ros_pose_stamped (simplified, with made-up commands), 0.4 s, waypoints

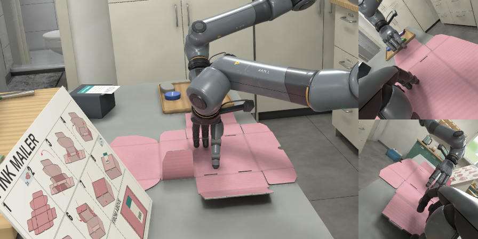R 460 -263 798, 1 20 -98, 0 98 20, 25, tips 17 18 107, 27 75 109, 6 44 75, -13 40 67. L 481 7 796, 2 -2 -100, 0 100 -2, 96, tips 18 11 122, 29 -107 123, 6 -109 124, -18 -106 121. Base. Camera 585 1178 1321, -2 -94 -35, -100 5 -7
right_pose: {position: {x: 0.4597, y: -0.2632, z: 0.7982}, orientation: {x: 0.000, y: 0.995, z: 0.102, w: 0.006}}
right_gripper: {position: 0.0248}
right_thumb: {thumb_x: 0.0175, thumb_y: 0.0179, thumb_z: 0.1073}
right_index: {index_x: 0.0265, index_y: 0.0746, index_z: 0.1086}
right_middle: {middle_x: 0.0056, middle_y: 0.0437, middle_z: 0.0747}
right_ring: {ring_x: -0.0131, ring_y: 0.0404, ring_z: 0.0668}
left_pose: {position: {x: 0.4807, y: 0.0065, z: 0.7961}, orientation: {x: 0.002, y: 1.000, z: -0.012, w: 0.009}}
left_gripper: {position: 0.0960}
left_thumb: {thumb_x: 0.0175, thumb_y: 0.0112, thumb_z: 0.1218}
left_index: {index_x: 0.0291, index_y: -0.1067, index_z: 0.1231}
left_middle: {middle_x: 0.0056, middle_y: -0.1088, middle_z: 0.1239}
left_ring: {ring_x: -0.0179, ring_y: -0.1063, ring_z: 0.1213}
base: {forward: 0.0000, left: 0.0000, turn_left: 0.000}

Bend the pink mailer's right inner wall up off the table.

right_pose: {position: {x: 0.4605, y: -0.2540, z: 0.8001}, orientation: {x: -0.002, y: 0.994, z: 0.108, w: 0.002}}
right_gripper: {position: 0.0098}
right_thumb: {thumb_x: 0.0182, thumb_y: 0.0243, thumb_z: 0.1049}
right_index: {index_x: 0.0263, index_y: 0.0740, index_z: 0.1084}
right_middle: {middle_x: 0.0056, middle_y: 0.0436, middle_z: 0.0750}
right_ring: {ring_x: -0.0131, ring_y: 0.0404, ring_z: 0.0669}
left_pose: {position: {x: 0.4790, y: 0.0074, z: 0.7810}, orientation: {x: 0.002, y: 1.000, z: 0.002, w: -0.001}}
left_thumb: {thumb_x: 0.0164, thumb_y: 0.0071, thumb_z: 0.1225}
left_index: {index_x: 0.0286, index_y: -0.1058, index_z: 0.1232}
left_middle: {middle_x: 0.0056, middle_y: -0.1128, middle_z: 0.1249}
left_ring: {ring_x: -0.0181, ring_y: -0.1065, ring_z: 0.1213}
